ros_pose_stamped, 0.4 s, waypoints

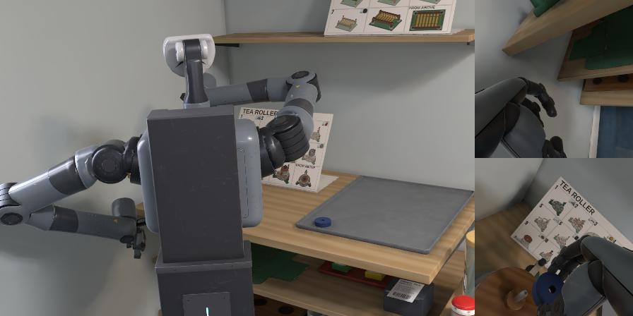R 637 -30 1044, -2 0 -100, 86 -51 -2, 43, tips 16 17 124, 26 76 125, 6 77 124, -14 43 57. L 401 258 722, 0 0 -100, -100 -9 0, 16, tips 18 -24 107, 26 -69 109, 6 -44 75, -13 -40 67. Base. Camera -1278 -102 1530, 96 1 -29, -1 -100 -7
right_pose: {position: {x: 0.6372, y: -0.0304, z: 1.0438}, orientation: {x: -0.870, y: -0.494, z: 0.007, w: 0.006}}
right_gripper: {position: 0.0428}
right_thumb: {thumb_x: 0.0165, thumb_y: 0.0169, thumb_z: 0.1235}
right_index: {index_x: 0.0262, index_y: 0.0757, index_z: 0.1247}
right_middle: {middle_x: 0.0056, middle_y: 0.0767, middle_z: 0.1244}
right_ring: {ring_x: -0.0135, ring_y: 0.0427, ring_z: 0.0566}
left_pose: {position: {x: 0.4009, y: 0.2582, z: 0.7222}, orientation: {x: 0.738, y: -0.675, z: 0.001, w: 0.001}}
left_gripper: {position: 0.0159}
left_thumb: {thumb_x: 0.0175, thumb_y: -0.0240, thumb_z: 0.1074}
left_index: {index_x: 0.0260, index_y: -0.0688, index_z: 0.1090}
left_middle: {middle_x: 0.0056, middle_y: -0.0439, middle_z: 0.0749}
left_ring: {ring_x: -0.0131, ring_y: -0.0404, ring_z: 0.0666}
base: {forward: 0.0000, left: 0.0000, turn_left: 0.000}

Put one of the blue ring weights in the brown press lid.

right_pose: {position: {x: 0.6417, y: -0.0065, z: 1.0396}, orientation: {x: -0.869, y: -0.495, z: 0.001, w: 0.011}}
right_gripper: {position: 0.0287}
right_thumb: {thumb_x: 0.0178, thumb_y: 0.0351, thumb_z: 0.1204}
right_index: {index_x: 0.0253, index_y: 0.0666, index_z: 0.1234}
right_middle: {middle_x: 0.0056, middle_y: 0.0675, middle_z: 0.1222}
right_ring: {ring_x: -0.0133, ring_y: 0.0419, ring_z: 0.0573}
left_pose: {position: {x: 0.4015, y: 0.2579, z: 0.7223}, orientation: {x: 0.738, y: -0.675, z: 0.008, w: 0.002}}
left_gripper: {position: 0.0153}
left_thumb: {thumb_x: 0.0166, thumb_y: -0.0242, thumb_z: 0.1078}
left_index: {index_x: 0.0263, index_y: -0.0681, index_z: 0.1090}
left_middle: {middle_x: 0.0056, middle_y: -0.0440, middle_z: 0.0742}
left_ring: {ring_x: -0.0131, ring_y: -0.0404, ring_z: 0.0667}
